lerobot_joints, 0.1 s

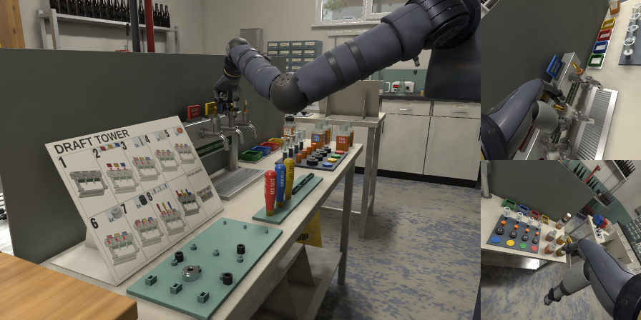R joints 110 94 -88 129 -99 78 -144, 419 -379 1226, 0 0 -100, 100 0 0, 96, tips 15 -12 123, 21 106 124, 4 106 125, -13 107 122, -28 104 102. L joints 50 38 -31 82 52 -75 2, 658 289 1072, -1 -1 -100, -95 31 0, 39, tips 15 -19 124, 23 -74 126, 6 -73 125, -10 -40 64, -22 -39 58. Torso joints 822. Base. Camera -282 1059 1233, 73 -63 -26, -65 -76 0
{"right_j1.pos": 109.8, "right_j2.pos": 93.7, "right_j3.pos": -87.9, "right_j4.pos": 128.6, "right_j5.pos": -98.7, "right_j6.pos": 77.6, "right_j7.pos": -144.1, "right_grip.pos": 100, "right_thumb_x.pos": 15.0, "right_thumb_y.pos": -12.0, "right_thumb_z.pos": 123.1, "right_index_x.pos": 21.1, "right_index_y.pos": 105.6, "right_index_z.pos": 124.2, "right_middle_x.pos": 4.0, "right_middle_y.pos": 106.3, "right_middle_z.pos": 125.3, "right_ring_x.pos": -12.5, "right_ring_y.pos": 106.7, "right_ring_z.pos": 121.6, "right_little_x.pos": -28.1, "right_little_y.pos": 104.4, "right_little_z.pos": 102.2, "left_j1.pos": 49.7, "left_j2.pos": 38.2, "left_j3.pos": -31.2, "left_j4.pos": 81.8, "left_j5.pos": 51.8, "left_j6.pos": -74.8, "left_j7.pos": 2.0, "left_grip.pos": 41, "left_thumb_x.pos": 14.9, "left_thumb_y.pos": -19.3, "left_thumb_z.pos": 124.2, "left_index_x.pos": 23.5, "left_index_y.pos": -73.8, "left_index_z.pos": 125.7, "left_middle_x.pos": 5.9, "left_middle_y.pos": -72.9, "left_middle_z.pos": 124.9, "left_ring_x.pos": -9.7, "left_ring_y.pos": -40.4, "left_ring_z.pos": 64.1, "left_little_x.pos": -21.8, "left_little_y.pos": -39.4, "left_little_z.pos": 57.7, "t1.pos": 822.4, "forward.pos": 0.0, "left.pos": 0.0, "turn_left.pos": 0.0}

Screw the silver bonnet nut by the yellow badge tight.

{"right_j1.pos": 109.8, "right_j2.pos": 93.7, "right_j3.pos": -87.9, "right_j4.pos": 128.6, "right_j5.pos": -98.7, "right_j6.pos": 77.6, "right_j7.pos": -144.1, "right_grip.pos": 100, "right_thumb_x.pos": 14.9, "right_thumb_y.pos": -12.0, "right_thumb_z.pos": 123.1, "right_index_x.pos": 21.1, "right_index_y.pos": 105.6, "right_index_z.pos": 124.3, "right_middle_x.pos": 3.9, "right_middle_y.pos": 106.3, "right_middle_z.pos": 125.3, "right_ring_x.pos": -12.6, "right_ring_y.pos": 106.7, "right_ring_z.pos": 121.6, "right_little_x.pos": -28.2, "right_little_y.pos": 104.3, "right_little_z.pos": 102.2, "left_j1.pos": 48.6, "left_j2.pos": 35.4, "left_j3.pos": -33.2, "left_j4.pos": 87.7, "left_j5.pos": 31.7, "left_j6.pos": -82.5, "left_j7.pos": 33.5, "left_grip.pos": 41, "left_thumb_x.pos": 14.8, "left_thumb_y.pos": -19.3, "left_thumb_z.pos": 124.2, "left_index_x.pos": 23.4, "left_index_y.pos": -74.5, "left_index_z.pos": 125.7, "left_middle_x.pos": 5.9, "left_middle_y.pos": -72.9, "left_middle_z.pos": 124.9, "left_ring_x.pos": -9.7, "left_ring_y.pos": -40.4, "left_ring_z.pos": 65.3, "left_little_x.pos": -21.7, "left_little_y.pos": -39.2, "left_little_z.pos": 58.2, "t1.pos": 822.5, "forward.pos": 0.0, "left.pos": 0.0, "turn_left.pos": 0.0}
